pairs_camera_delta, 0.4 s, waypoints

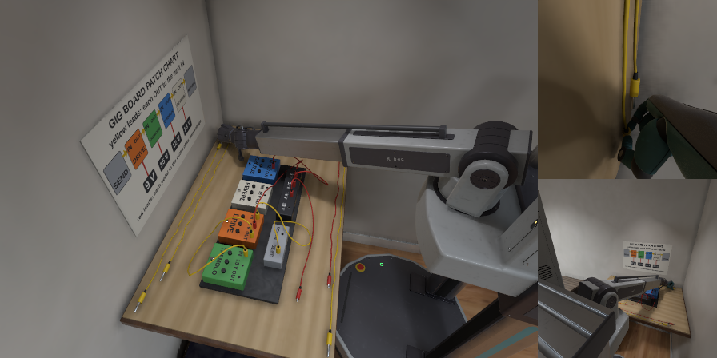R -173 -196 1417, 18 -19 97, -98 -15 16, 0, tips 16 36 104, 19 58 103, 7 32 70, -8 28 64, -17 31 56. Base. Camera 902, -1 -69 -72

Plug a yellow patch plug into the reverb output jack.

position x=+8 y=-19 z=-40 rotation rx=-2.7 ry=-0.4 rz=+0.5 grip=+1 thumb thumb_x=+3 thumb_y=+12 thumb_z=-8 index index_x=+3 index_y=-11 index_z=-6 middle middle_x=+0 middle_y=+0 middle_z=+0 ring ring_x=+0 ring_y=+0 ring_z=-1 little little_x=+0 little_y=+0 little_z=+0 | base forward=+0 left=+0 turn_left=+0.0
